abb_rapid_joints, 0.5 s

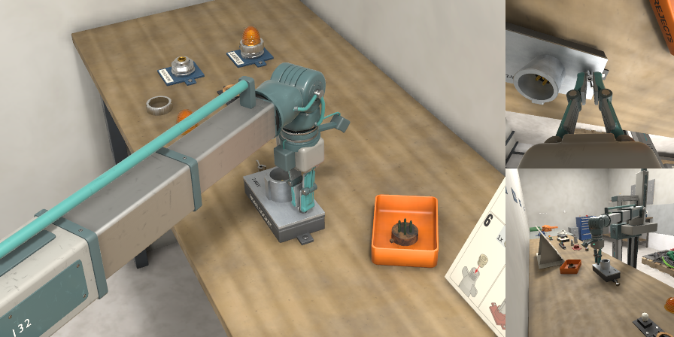R joints 59 88 174 174 0 -88 -167, 470 -690 66, 0 0 -100, -95 -31 0, 9. Torso joints 650. Base. Camera -614 -218 971, 77 -27 -57, -38 -92 -7
MoveAbsJ [58.7,88.1,173.8,173.8,0.0,-87.9,-166.8], vmax, fine, tool0;
g_MoveTo 9.4;
Set_torso [649.9];
Set_base [0.0,0.0,0.0];

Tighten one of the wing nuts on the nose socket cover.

MoveAbsJ [58.6,88.1,174.0,174.0,-0.2,-87.9,-109.1], vmax, fine, tool0;
g_MoveTo 0.0;
Set_base [-0.1,0.0,0.0];
